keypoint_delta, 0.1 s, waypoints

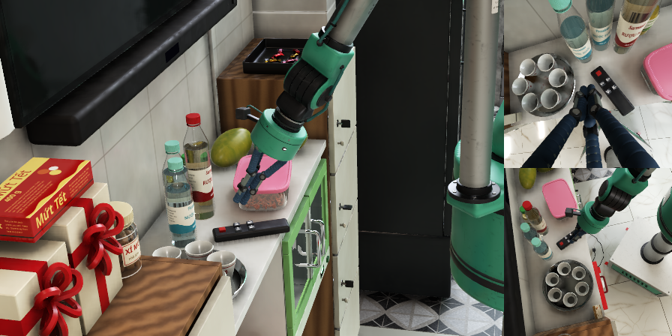R -76 792 1583, -52 85 10, -18 -22 96, 2. Camera 913, -3 42 91, 100 7 0

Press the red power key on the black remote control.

R470530530499499504501501496
